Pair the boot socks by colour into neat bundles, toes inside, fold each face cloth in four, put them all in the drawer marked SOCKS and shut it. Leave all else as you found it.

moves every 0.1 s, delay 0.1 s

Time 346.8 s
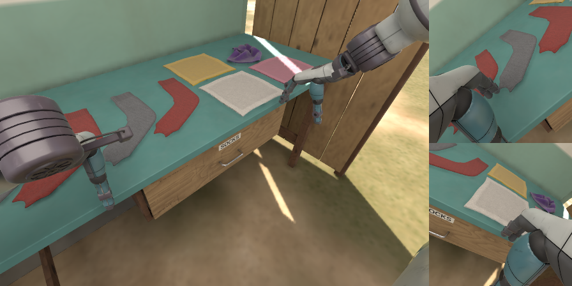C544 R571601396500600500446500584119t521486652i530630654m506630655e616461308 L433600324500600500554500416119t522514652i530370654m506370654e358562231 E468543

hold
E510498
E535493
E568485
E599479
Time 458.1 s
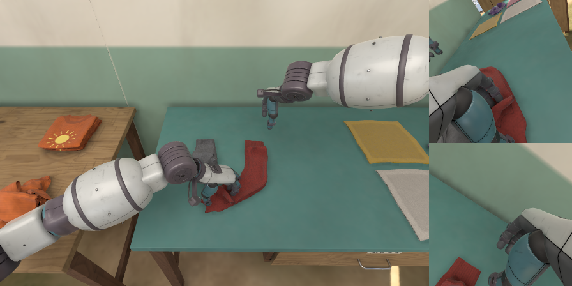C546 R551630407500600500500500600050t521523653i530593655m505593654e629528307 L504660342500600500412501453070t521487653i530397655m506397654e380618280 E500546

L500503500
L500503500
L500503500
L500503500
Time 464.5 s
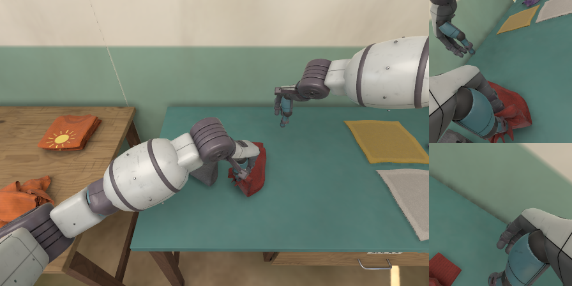C546 R564630409500600500500500600050t521523653i530593655m505593654e634528302 L523642353500600500432500427001t519456654i528435655m506435655e404621294 E500546

R504500500 L509498507500493500500
R504500501 L508498507500494500500
R505500501 L507499507501494500500
R505500500 L506501507501493500500
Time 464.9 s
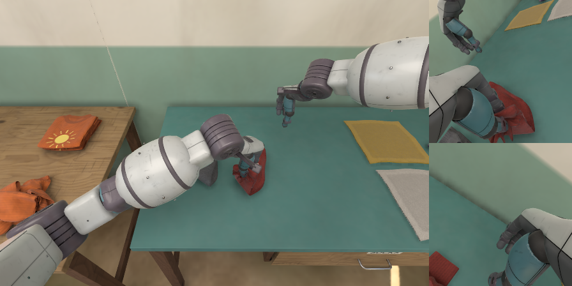C546 R566630409500600500500500600050t521523653i530593655m505593654e635529302 L527641356500600499439499421001t519456654i528435655m506435655e409623296 E500546

R505500500 L507501507500493500500
R504500500 L507501507500493500500e510499504
R505501500 L506501508500493500500e509499503
R505500500 L505501508501494500500
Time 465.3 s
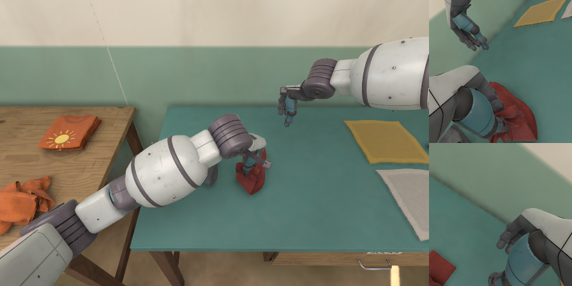C546 R567630409500600500500500600050t521523653i530593655m505593654e636529301 L529642358500600499447499415001t519456654i528435655m506435655e413623297 E500546

R505501499 L505502508500494500500
R505500499 L505503508500493500500
R504500500 L506502509500493500500
R504500500 L506502509501493500500
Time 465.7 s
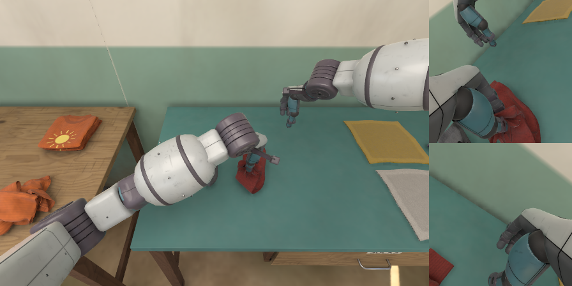C546 R570631409500600500500500600050t521523653i530593655m505593654e637529300 L532643363500600499456499410001t519456654i528435655m506435655e419624298 E500546

R504500500 L505502509501493500500
R504500500 L504503509500493500500
R504500500 L504504509500493501500
R504500500 L504504510500494501500
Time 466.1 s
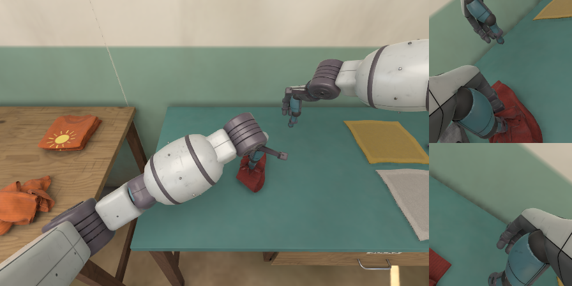C546 R571630409500600500500500600050t521523653i530593655m505593654e638529299 L533644366501600499465500407001t519456654i528435655m506435655e423625299 E500546

R504500500 L505504510501494500500
R504500500 L504504511501493500500
R504500500 L503506510500493500500
R503500500 L504508511500493500500
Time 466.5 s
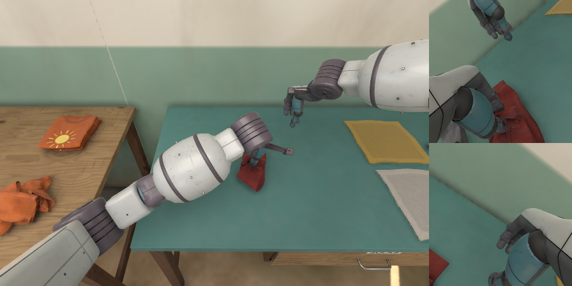C546 R573630409500600500500500600050t521523653i530593655m505593654e639529298 L535646371500600500475500403001t518456654i528435655m506435655e429626300 E500546

R503500500 L504511512500493500500
R503500500 L503514513501493500500
R503500500e500497499 L503515513501494500500e509501501
R502500500 L503515512501494500500e508501501
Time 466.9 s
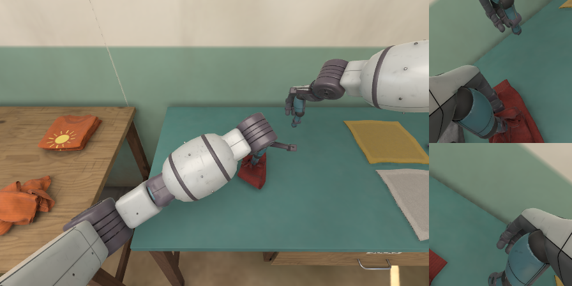C546 R575630409500600500500500600050t521523653i530593655m505593654e639529298 L537651376500600500485500401001t518456654i528435655m506435655e433627300 E500546

R502500500 L502514512500495500500m500507496
L502513509500496500500
R502500500 L502508506501497500500
L501504503500498500500
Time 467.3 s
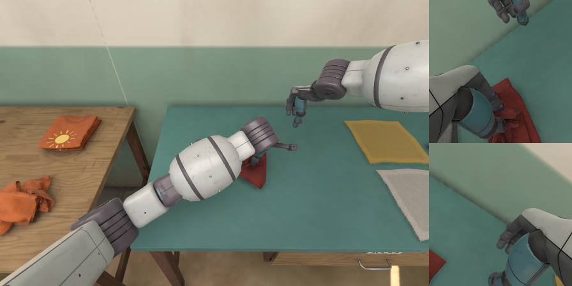C546 R575630409500600500500500600050t521523653i530593655m505593654e639529297 L538656380500600499491499400001t518456654i528435655m505435655e436627300 E500546

L500502501500499500500
hold
hold
hold
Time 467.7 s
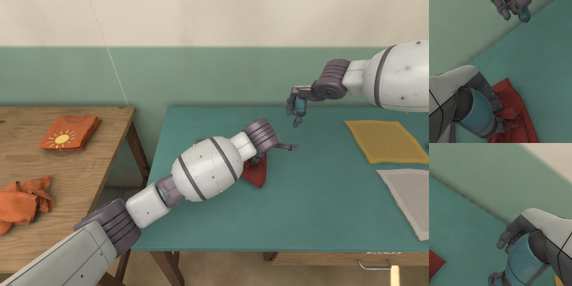C546 R576630409500600500500500600050t521523653i530593655m505593654e639529297 L538657381500600500493500400001t518456654i528435655m505435655e437627299 E500546

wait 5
Lt505479493i501513495m501504497
Lt504493497i502497500m500495499
Lt503507499i501486500m500487500
Lt503512499i500482499m500486500
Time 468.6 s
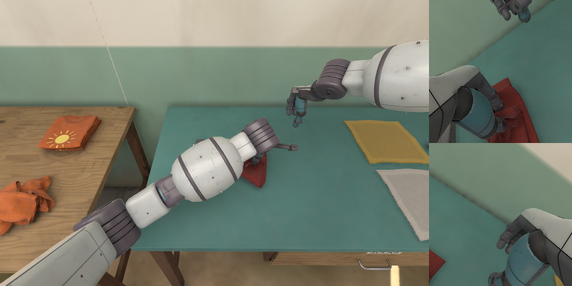C546 R576630409500600500500500600050t521523653i530593655m505593654e639529297 L538657381500600500493500400006t520456653i530431656m505429654e437627299 E500546

Lt502514500i500482499m501485500
Li500491499m500492500
Lt500502500i500498500m500497500
hold
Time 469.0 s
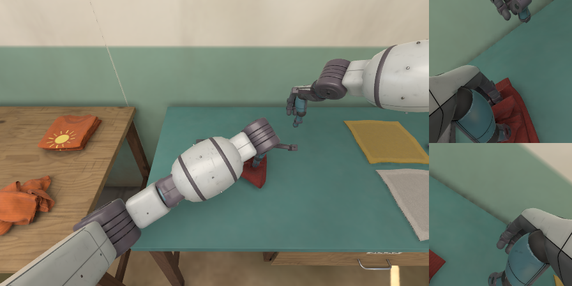C546 R576630409500600500500500600050t521523653i530593655m505593654e639529297 L538657381500600500493500400032t522468653i530416655m506416654e437627299 E500546

hold
Li500501500
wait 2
L499492500t500503500i500497500m500497500
L499482500t500506500i500493500m500494500
L498472500t500507500i500493500m500493500
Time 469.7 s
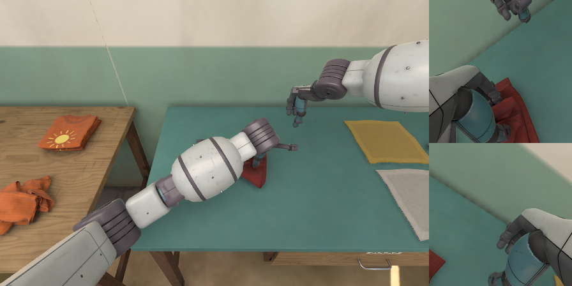C546 R576630409500600500500500600050t521523653i530593655m505593654e639529297 L538655381500600500493500400034t521469653i530415655m506415654e437626300 E500546

L496468500e497489510
L492470501500499500500m500498500
L487476503
L479482506500498500500
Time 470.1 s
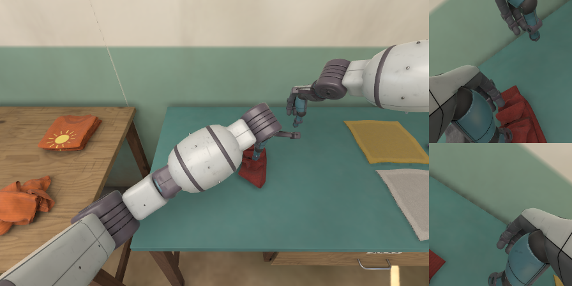C546 R576630409500600500500500600050t521523653i530593655m505593654e639529298 L535643381500600500494500400045t521475653i530409655m506409654e435623304 E500546

L472483510
L465486513500498500500
L461487515e473491502
L459490515500498500500e471491501
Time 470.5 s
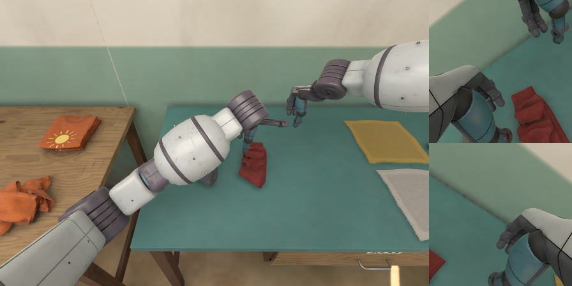C546 R576630409500600500500500600050t521523653i530593655m505593654e639529297 L523636386501600500497500400045t521475653i530409655m506409654e426620304 E500546

L458492516500498501500
L461496515
L464497515500499500500
L465500514
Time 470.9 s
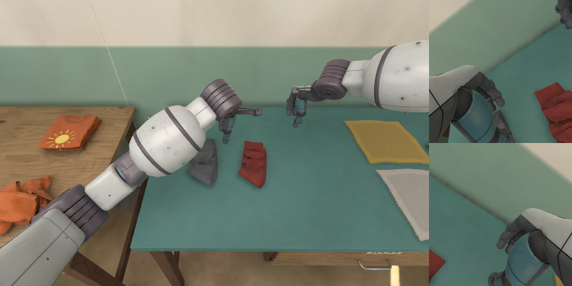C546 R576630409500600500500500600050t521523653i530593655m505593654e639529297 L507633392500600500498500400045t521475653i530409655m506409654e417618303 E500546

L466500515
L466500515e478493497
L466500516e479492497
L466500516e480493497
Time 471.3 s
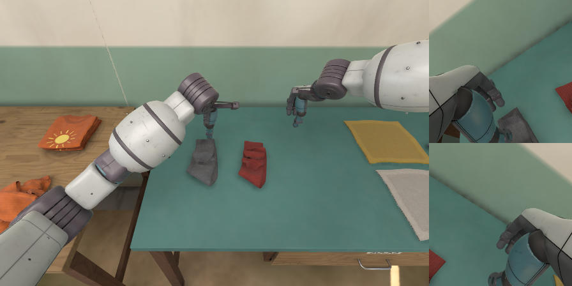C546 R576630409500600500500500600050t521523653i530593655m505593654e639529297 L491633399500600500499500400045t521475653i530409655m506409654e406615301 E500546

L467500516e482493497
L470501515
L474499514
L482500509
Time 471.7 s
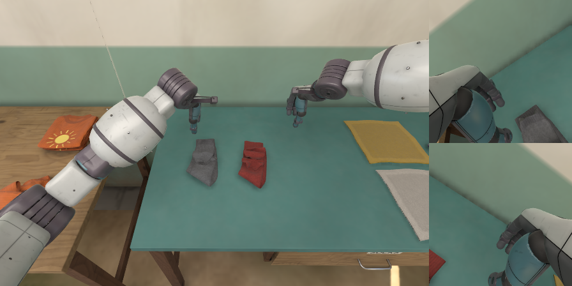C546 R576630409500600500500500600050t521523653i530593655m505593654e639529297 L477633405500600500499500400045t521475653i530409655m506409654e399613300 E500546

L488500506
L494500503
hold
hold
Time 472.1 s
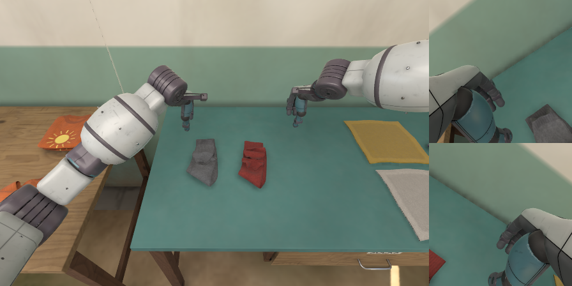C546 R576630409500600500500500600050t521523653i530593655m505593654e639529297 L473633407500600500499500400045t521475653i530409655m506409654e398612300 E500546

hold
hold
L505502500t500499500i500501500m500501500
L509506500t500497500i500502500
L514511500t500493499i500504499m500502499
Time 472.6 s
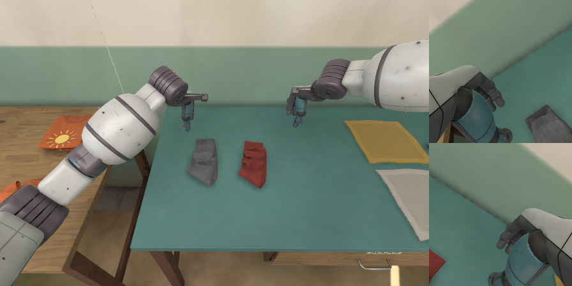C546 R576630409500600500500500600050t521523653i530593655m505593654e639529297 L475634407500600500499500400044t521474653i530410655m506410654e399613300 E500546

L517515500t500499500i500501500m500500501
L518517499m500501500
L517518499
L515518499500499500500
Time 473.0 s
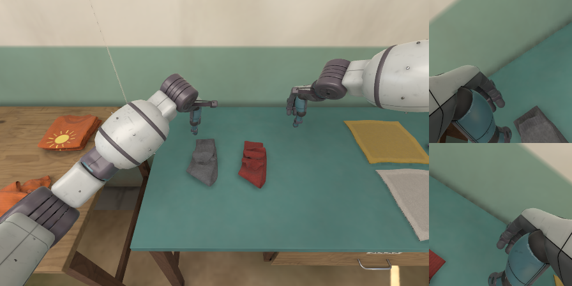C546 R576630409500600500500500600050t521523653i530593655m505593654e639529297 L481640407500600500499500400041t521472653i530411655m506410654e403615300 E500546

L513519499t500501500
L511519499e507505499
L510520499
L508520499500500500500
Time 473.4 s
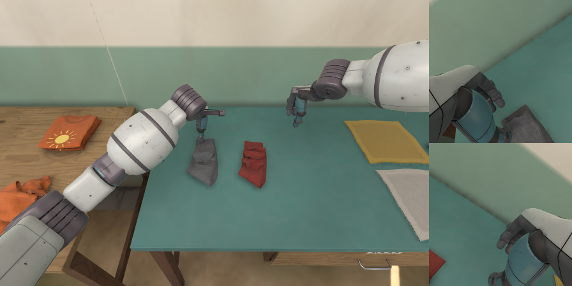C546 R576630409500600500500500600050t521523653i530593655m505593654e639529297 L487649407500600500500500400042t521473653i530411655m506411654e408619299 E500546

L506522498
L505520499
L504518499
L502512499
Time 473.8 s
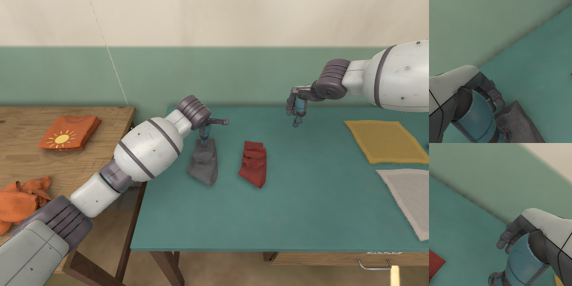C546 R576630409500600500500500600050t521523653i530593655m505593654e639529297 L489657406500600500500500400042t521473653i530411655m506411654e410622297 E500546

L501508499
L500504500
hold
hold
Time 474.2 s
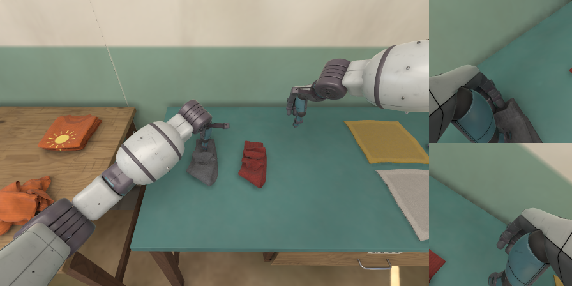C546 R576630409500600500500500600050t521523653i530593655m505593654e639529297 L489660406500600500500500400042t521473653i530411655m506411654e410622297 E500546

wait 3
L500501500
L500502500
L500503500
L500504500
L500504500
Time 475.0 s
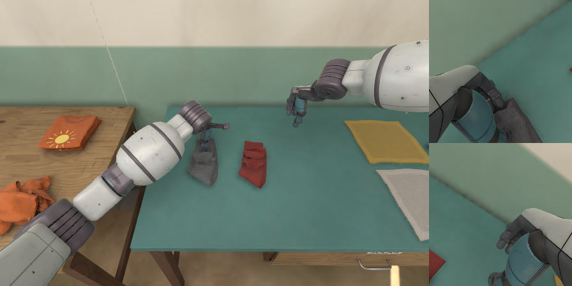C546 R576630409500600500500500600050t521523653i530593655m505593654e639529297 L489660406500600500500500400042t521473653i530411655m506411654e411623297 E500546

L500504500
hold
hold
hold
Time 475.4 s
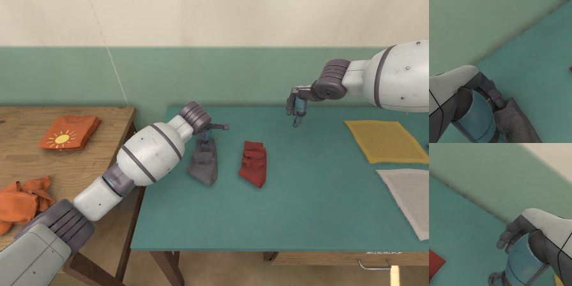C546 R576630409500600500500500600050t521523653i530593655m505593654e639529298 L489661407500600500500500400042t521473653i530411655m506411654e411623297 E500546

Lt500501501
L500504500
Li500499500
hold
Lt501501500
hold
hold
Lt501502500
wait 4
Lm500500501
hold
Li500501500
hold
Lm500499500
hold
Lt501501501
Li500499500
Lm500499500
hold
hold
Lt502502500
hold
hold
hold
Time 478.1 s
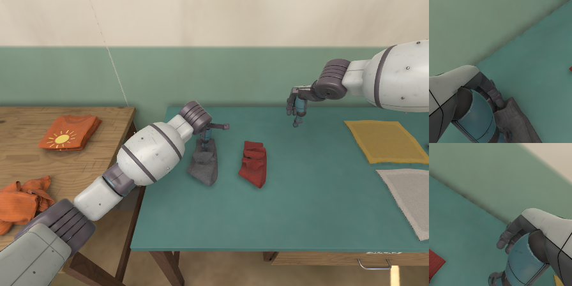C546 R576630409500600500500500600050t521523653i530593655m505593654e639529298 L489661407500600500500500400042t521473653i530411655m506410654e411623297 E500546

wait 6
Lt501501500i500501500m500501500
L500504499t500496500i500504500m500505500
L500504498i500505500
L500504497t500496500i500505500m500505500
Lt500496500i500505500m500505500
L499504498t500496500i500505500m500505500
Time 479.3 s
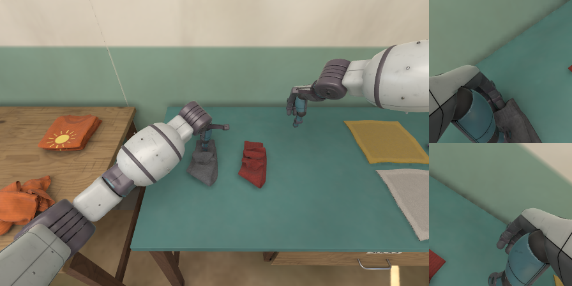C546 R576630409500600500500500600050t521523653i530593655m505593654e639529298 L490661406500600500500500400034t521470653i530416655m506416654e411623296 E500546

L499504498i500505500m500505500
L500504498t501496500i500505500m500505500
L500503498t500496500i500505500m500505500
L499504497t500496500i500505500m500505500
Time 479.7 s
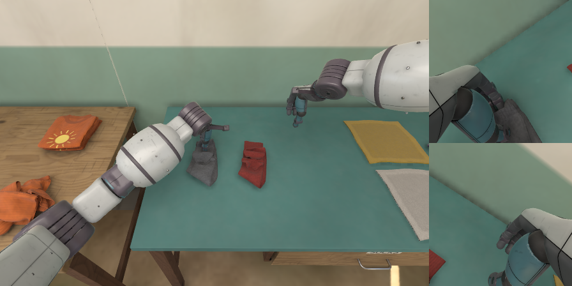C546 R576630409500600500500500600050t521523653i530593655m505593654e639529298 L490661405500600500500500400024t521467653i530422655m506422655e410623296 E500546

L499504498t501495500i500505500m500505500
L499504498t500495500i500505500m500505500
L500504498t500495500i500506500m500505500
L500504498t500495500i500506500m500505500
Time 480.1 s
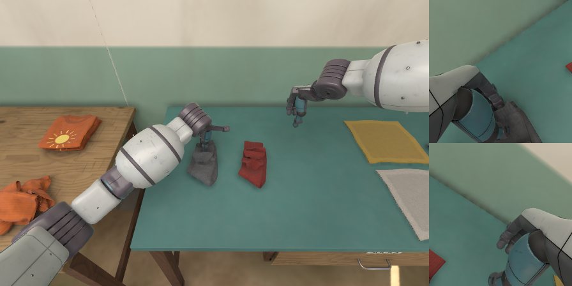C546 R576630409500600500500500600050t521523653i530593655m505593654e639529298 L489661404500600500500500400014t521462653i530428655m506428655e410624295 E500546

L499504498t500495500i500506500m500505500
L499503498t501494500i500506500m500506500
L499504498t500494500i500507500m500506500
L500504499t500493500i500507499m500506500
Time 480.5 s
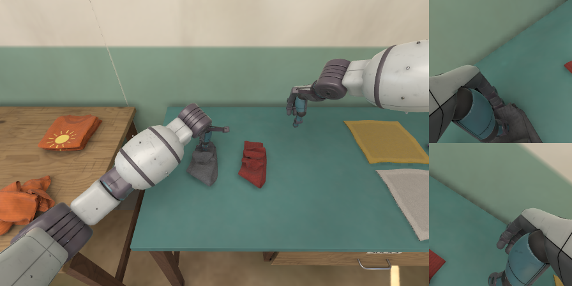C546 R576630409500600500500500600050t521523653i530593655m505593654e639529298 L489661403500600500500500400005t521458654i530433656m506434655e409624295 E500546

Lt500494499m500503499
Lt501485496i499511496m500506497
L500504499t502478493i499516494m501509496
Lt502475492i499517494m501509496
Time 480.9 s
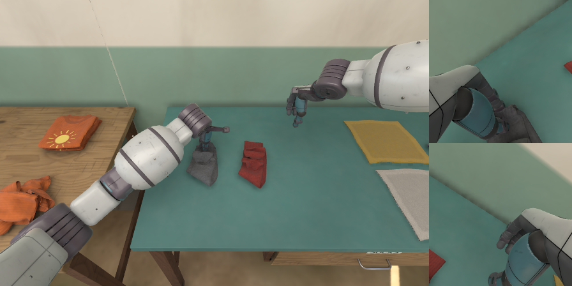C546 R576630409500600500500500600050t521523653i530593655m505593654e639529298 L489661403500600500500500400002t521457654i530435656m505436656e409624295 E500546

hold
hold
Lm501509495
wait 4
L500500499
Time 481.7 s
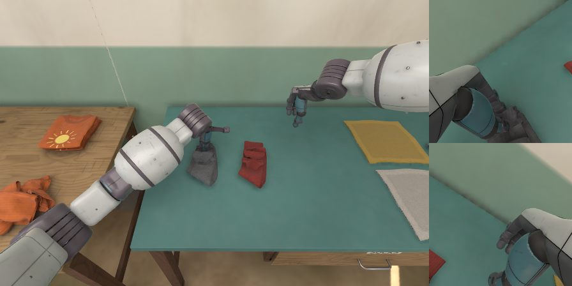C546 R576630409500600500500500600050t521523653i530593655m505593654e639529298 L489660403500600500500500400000t521457655i531438655m506437655e409624295 E500546

L500496499
L500491498
L499486497
L499483495
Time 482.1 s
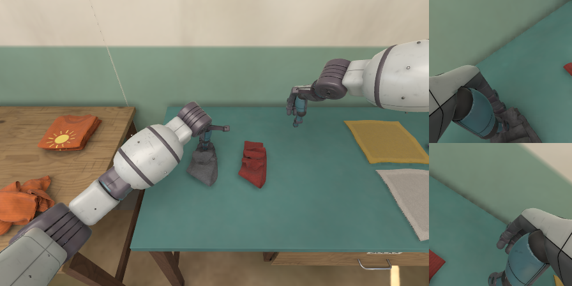C547 R576630409500600500500500600050t521523653i530593655m505593654e639529297 L489657402500600500500500400000t521457655i531439654m506438655e408624295 E500546

L500484494
L500486494
L500487493
L499487492
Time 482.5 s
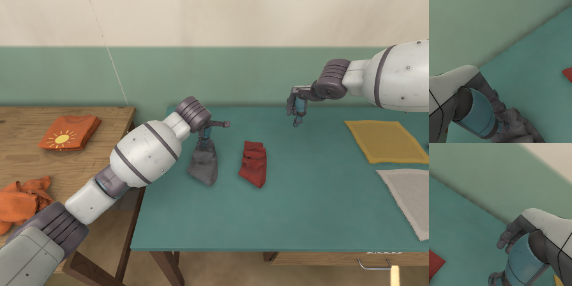C546 R576630409500600500500500600050t521523653i530593655m505593654e639529297 L489651399500600500500500400000t521457655i531439654m506438655e407623295 E500546

L499488491
L499488490
L499488488
L499489487e492497499
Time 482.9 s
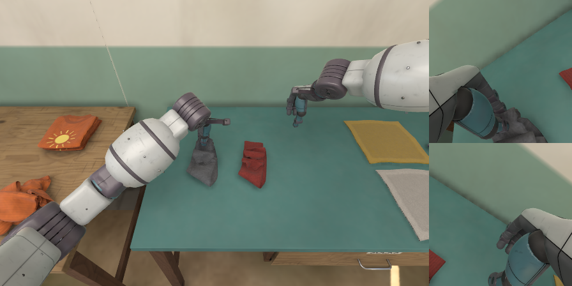C546 R576630409500600500500500600050t521523653i530593655m505593654e639529297 L489645395500600500500500400000t521457655i531439654m506438655e405622294 E500546

L499490485
L499491485
L499493485
L499495485
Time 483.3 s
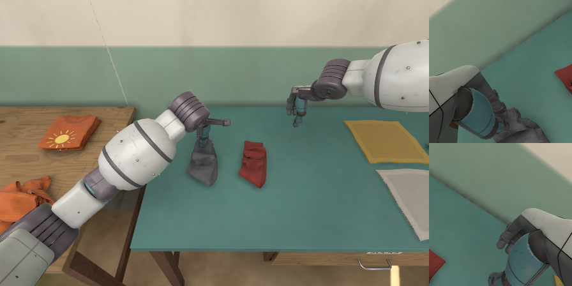C546 R576630409500600500500500600050t521523653i530593655m505593654e639529297 L488641389500600500500500400000t521457655i531439654m506438655e403622293 E500546

L500497485
L500500485
L499502484
L499503484
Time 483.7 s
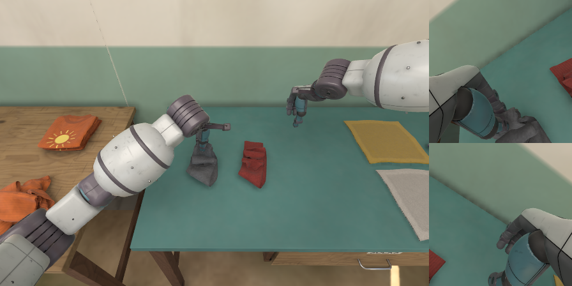C546 R576630409500600500500500600050t521523653i530593655m505593654e639529297 L488641382500600500500500400000t521457655i531439654m506438655e400624290 E500546

L499504483
L499506483
L499507484
L500506485e494502493
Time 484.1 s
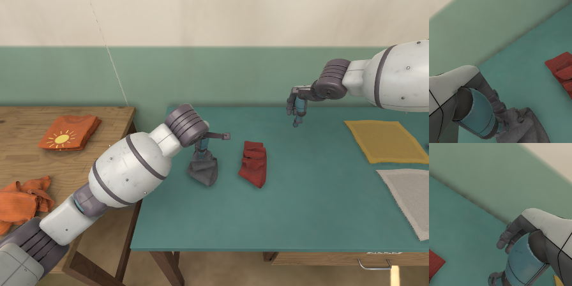C546 R576630409500600500500500600050t521523653i530593655m505593654e639529297 L488642375500600500500500400000t521457655i531439654m506438655e398626287 E500546

L500507486
L500508488
L500510489
L500511490
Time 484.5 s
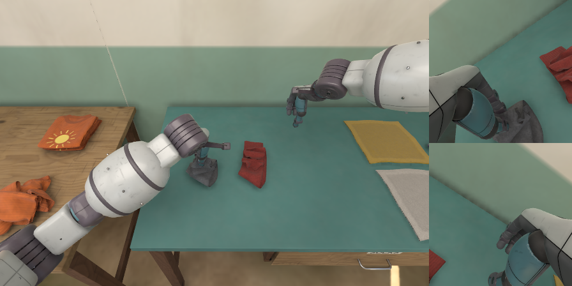C546 R576630409500600500500500600050t521523653i530593655m505593654e639529297 L488646369500600500500500400000t521457655i531439654m506438655e396628282 E500546

L500513490
L500513492
L500511493
L500509495
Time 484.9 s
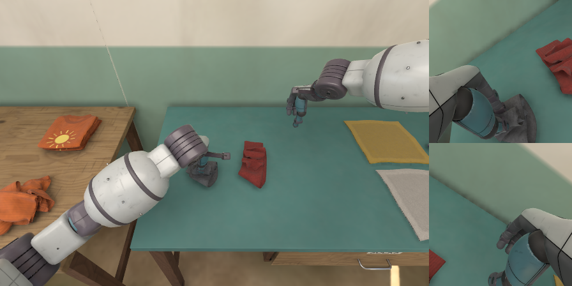C546 R576630409500600500500500600050t521523653i530593655m505593654e639529297 L488651366500600500500500400000t521457655i531439654m506438655e395630278 E500546

L500506497
L500503499
hold
hold
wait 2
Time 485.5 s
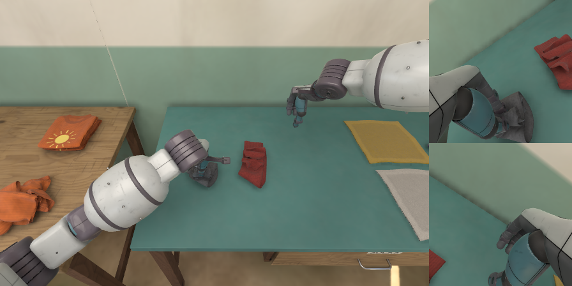C546 R576630409500600500500500600050t521523653i530593655m505593654e639529297 L488653365500600500500500400000t521457655i531439654m506438655e394630277 E500546

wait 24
L500501499
L500501498t502483494i498506498m500501498
L500501497t501499497i499490501m500488500
L500500496t500511499i499478501m500480501
L500500496t500515500i500478500m500484500
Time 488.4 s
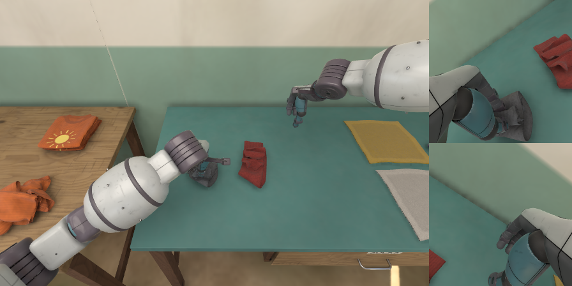C546 R576630409500600500500500600050t521523653i530593655m505593654e639529297 L488653364500600500500500400008t521457653i530430655m506428655e394631277 E500546

L500501497t500515501i500480498m500486500
L500501497t500506500i500487498
L500500497t500501500i500491498m500496500
L500500497
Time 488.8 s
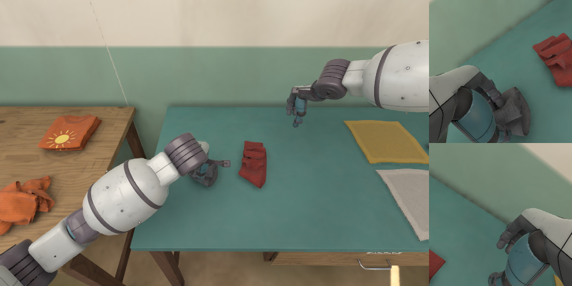C546 R576630409500600500500500600050t521523653i530593655m505593654e639529297 L488653362500600500500500400038t521471653i530409653m506414654e394631276 E500546

L500501497i500498500
L500501497i500501500
L500500497i500503501
Li500504501
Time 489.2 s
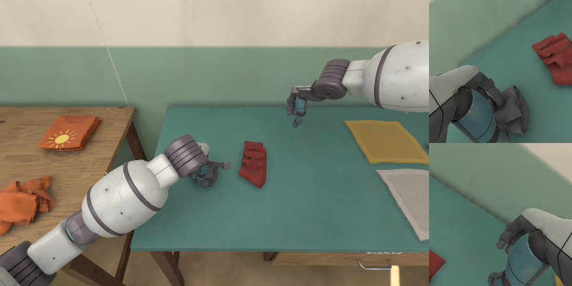C546 R576630409500600500500500600050t521523653i530593655m505593654e639529297 L488653361500600500500500400038t521470653i530409653m506414654e393631275 E500546

Li500504501
Li500504501
Li500503501
R499501500 L499500499i500503500
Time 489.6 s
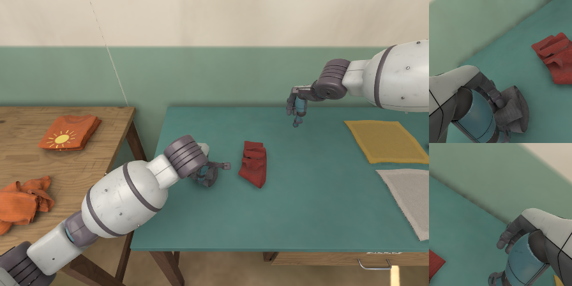C546 R576630409500600500500500600050t521523653i530593655m505593654e639529297 L488653361500600500500500400036t521470653i530413655m506414654e393631275 E500546

R496502499 L499500495
R491503498 L500500490e495499497
R484505497 L500498484
R478506497 L499495481i500499500
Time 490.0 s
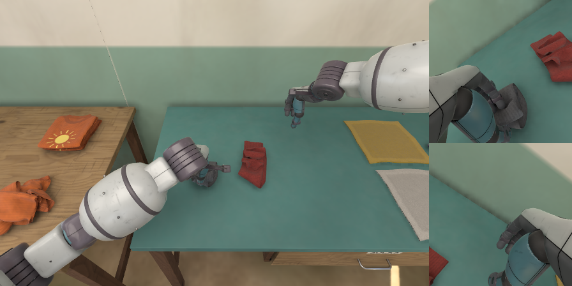C546 R572632409500600500500500600050t521523653i530593655m505593654e638530299 L488653357500600500500500400035t521470653i530415654m506414654e392631274 E500546

R475508496e490501510 L498493482
R474508496 L497488485
R474508496 L494483488
R474509496 L492480490
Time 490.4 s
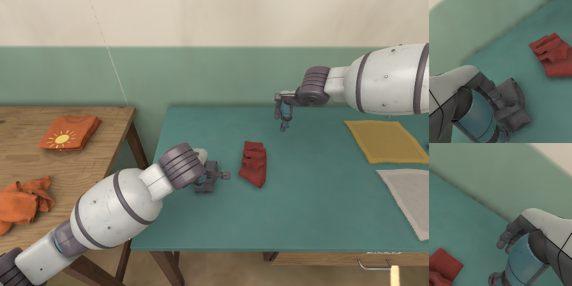C546 R561635407500600500500500600050t521523653i530593655m505593654e634531303 L486648350500600500500500400036t521470653i530414654m506414654e389631272 E500546

R477508497 L490479492
R480508497e489503510 L490480493
R482508497500501500500e490502509 L488483495
R485507497500502500500e491503508 L487486497
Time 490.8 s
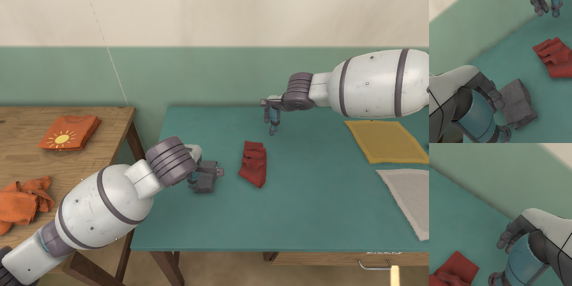C546 R552638406500600500501500600050t521523653i530593655m505593654e629533308 L482639347500600500500500400036t521470653i530414654m506414654e386629272 E500546

R486508497500502500500e492505507 L484488497
R486507498500502500500e491504507 L483487497
R487508497500502500500 L480488498
R488508497500503500500 L479490498
